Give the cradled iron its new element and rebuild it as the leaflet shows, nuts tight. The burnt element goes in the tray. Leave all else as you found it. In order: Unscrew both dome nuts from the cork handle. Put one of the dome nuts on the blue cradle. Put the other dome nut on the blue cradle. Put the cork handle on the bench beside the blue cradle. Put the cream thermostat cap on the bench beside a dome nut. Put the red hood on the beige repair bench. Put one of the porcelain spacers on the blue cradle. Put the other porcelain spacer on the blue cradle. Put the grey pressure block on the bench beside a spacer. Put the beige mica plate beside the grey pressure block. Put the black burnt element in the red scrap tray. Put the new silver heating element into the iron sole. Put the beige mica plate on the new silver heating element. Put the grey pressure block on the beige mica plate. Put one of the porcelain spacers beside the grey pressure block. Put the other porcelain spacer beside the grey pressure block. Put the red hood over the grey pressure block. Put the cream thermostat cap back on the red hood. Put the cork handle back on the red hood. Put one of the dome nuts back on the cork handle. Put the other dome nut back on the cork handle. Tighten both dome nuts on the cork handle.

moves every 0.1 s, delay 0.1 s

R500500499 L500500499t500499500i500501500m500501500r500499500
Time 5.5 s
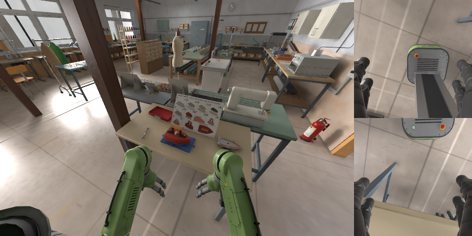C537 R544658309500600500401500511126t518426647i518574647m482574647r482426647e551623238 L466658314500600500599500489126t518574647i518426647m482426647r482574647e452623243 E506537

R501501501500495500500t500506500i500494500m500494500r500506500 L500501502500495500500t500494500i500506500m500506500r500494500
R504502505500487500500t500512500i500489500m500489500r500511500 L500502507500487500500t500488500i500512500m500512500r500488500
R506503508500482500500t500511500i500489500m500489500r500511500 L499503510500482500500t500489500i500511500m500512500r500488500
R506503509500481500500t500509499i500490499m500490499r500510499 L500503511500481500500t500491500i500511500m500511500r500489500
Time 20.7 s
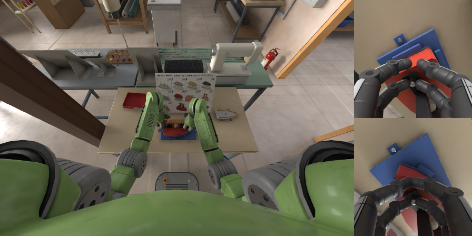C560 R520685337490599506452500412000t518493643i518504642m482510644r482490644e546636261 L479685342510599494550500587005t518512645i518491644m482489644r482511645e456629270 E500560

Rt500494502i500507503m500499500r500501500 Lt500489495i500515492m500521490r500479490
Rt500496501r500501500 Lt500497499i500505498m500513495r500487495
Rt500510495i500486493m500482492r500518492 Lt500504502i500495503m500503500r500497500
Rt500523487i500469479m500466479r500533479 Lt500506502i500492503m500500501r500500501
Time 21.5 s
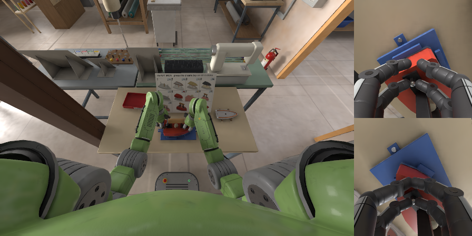C560 R520684338490599506452500412000t518494643i518504642m482509644r482491644e546636261 L479685342510599494550500587002t518511644i518492643m482489645r482511645e456629270 E500560

Rt500494502i500507503m500498500r500501501 Lt500488494i500518490m500526486r500473486
Rt500493502i500508503m500499500r500500501 Lt500495497i500509496m500517492r500482492
Lt500502500i500499501m500508497r500492497
Rt500510495i500487493m500482491r500518491 Lt500507503i500491504m500500501r500500501
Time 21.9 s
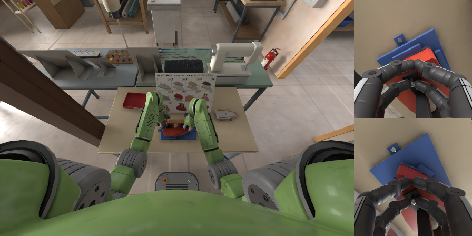C560 R520684337490599506452500412004t518489644i518508644m482511645r482489645e546636261 L479685342510599494550500587000t518507643i518497642m482490644r482510644e456629270 E500560

Rt500524487i500469480m500466479r500533479 Lt500506502
Rt500528483i500464472m500459470r500540470 Lt500499499i500501499m500508497r500492497
Rt500520488i500472480m500463475r500537475 Lt500483492i500522487m500526486r500474486
Rt500513492i500480488m500471483r500528484 Lt500474485i500535475m500538474r500462474
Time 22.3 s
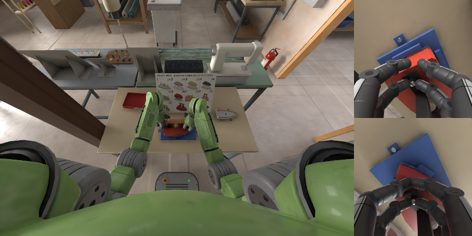C560 R520684338490599506452500412000t518494642i518504641m482509644r482492643e546636261 L479684342510599495550500587007t518513644i518490645m482489645r482511645e456629270 E500560

Rt500507496i500489494m500480490r500518491 Li500529479m500537474r500462474
R501505499499496500500t500500499i500498499m500489496r500510496 L500502499500496501500t500485491i500521486m500530481r500469481
R503505502499475499500t500493502i500507503m500499500r500500501 L498502496500475501500t500492495i500512493m500522489r500477488
R503506506499453499500t500492503i500510504m500501501r500498502 L497503492500453501500t500499499i500503499m500513495r500486494
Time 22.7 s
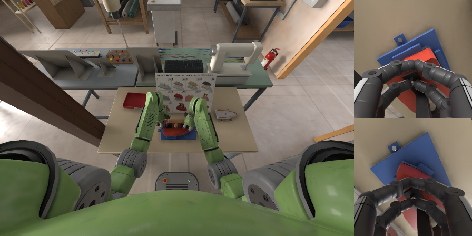C560 R520684338489599506454500411000t518493642i518504641m482508644r482493643e546635261 L479684342510599495548500588000t518507642i518497641m482491644r482509644e456629270 E500560

R502505508500442499500 L499503490500442500500t500506502i500494503m500504499r500496499
R500504509500440499500t500501500i500501500m500496499r500503499 L501503489499439500500t500508503i500489505m500500501r500500501
R498503509500440499500t500504499i500496499m500495499r500505498 L503502489499439500500m500501500
R497502508500442500500t500505499i500493498m500493498r500507498 L505503490499442501500t500499499i500501499m500507497r500493497
